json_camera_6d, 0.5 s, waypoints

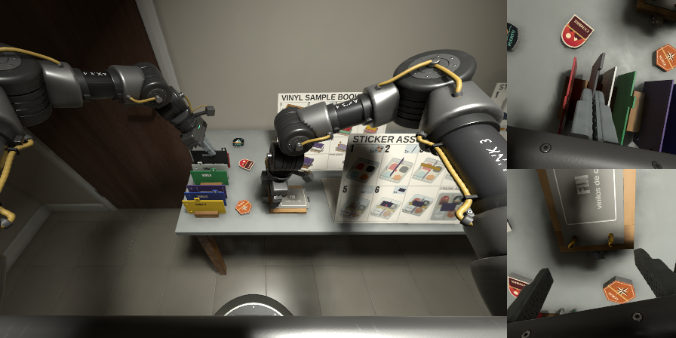R 59 74 653, -10 51 86, 10 86 -50, 99. L -149 -63 688, 42 58 69, 0 77 -64, 2. Base. Head 0 50. Camera 617, 0 -64 -77
{"right": {"position": [0.059, 0.074, 0.653], "rotation": [0.990, -0.031, 0.135, 0.096, 0.861, -0.499], "gripper": 0.099}, "left": {"position": [-0.149, -0.063, 0.688], "rotation": [0.907, -0.273, -0.322, 0.001, 0.765, -0.644], "gripper": 0.002}, "base": [0.000, 0.000, 0.000], "head": [0.002, 0.872]}

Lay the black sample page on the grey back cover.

{"right": {"position": [0.007, 0.034, 0.582], "rotation": [0.953, -0.124, 0.275, 0.193, 0.951, -0.242], "gripper": 0.099}, "left": {"position": [-0.113, -0.094, 0.622], "rotation": [0.858, -0.474, -0.199, 0.150, 0.601, -0.785], "gripper": 0.000}, "base": [0.000, 0.000, 0.000], "head": [0.001, 0.872]}
